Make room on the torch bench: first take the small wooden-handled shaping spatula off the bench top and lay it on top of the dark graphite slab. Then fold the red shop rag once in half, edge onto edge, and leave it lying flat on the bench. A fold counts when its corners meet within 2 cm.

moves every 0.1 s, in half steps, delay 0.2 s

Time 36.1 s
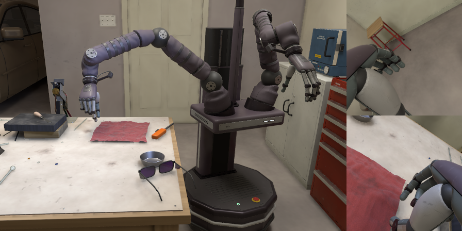C520 R415614566512599501501501400018t515518640i515566641m507535580r491532570l477532563e482531629 L618574530500600500463500593114t515524637i521391641m504391640r487390636l472389618e612507647

Li496500500m503547445r504562446l505575465
Lr503533449l505547442
Lr502508468l504512452
Lm500501495l502498478
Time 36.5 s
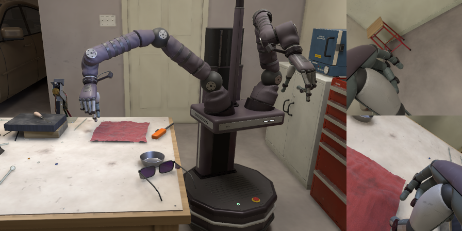C520 R415614566512599501501501400018t515518640i515566641m507535580r491532570l477532563e482531629 L618574530500600500463500593084t515525637i516391641m506461597r489460604l473456612e612507647

Lr500499494l501499493
Lr500500497e507496498
Le526490497
Le545486496
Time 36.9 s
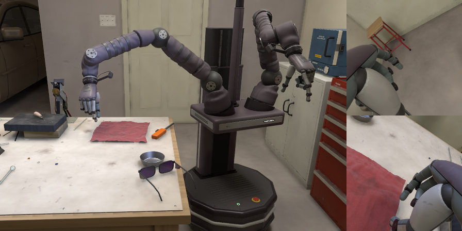C520 R415614566512599501501501400018t515518640i515566641m507535580r491532570l477532563e482531629 L618574530500600500463500593082t515525637i515391641m507465580r491468572l478469563e612507647

Le557484496
Le560486494
Le562488493
Le561490491
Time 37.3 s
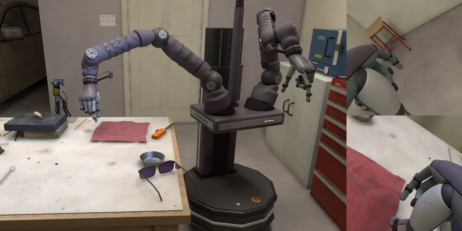C520 R415614566512599501501501400018t515518640i515566641m507535580r491532570l477532563e482531629 L618574530500600500463500593082t515525637i515391641m507465580r491468570l478468563e618505647

Le561492491
Le560494488
Le558498488
Le556500487
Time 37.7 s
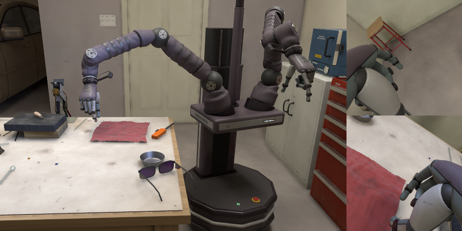C520 R415614566512599501501501400018t515518640i515566641m507535580r491532570l477532563e482531629 L618574530500600500463500593082t515525637i515391641m507465580r491468570l478468563e628503646

Le554502485
Le553504484
Le551504483
Le549506483
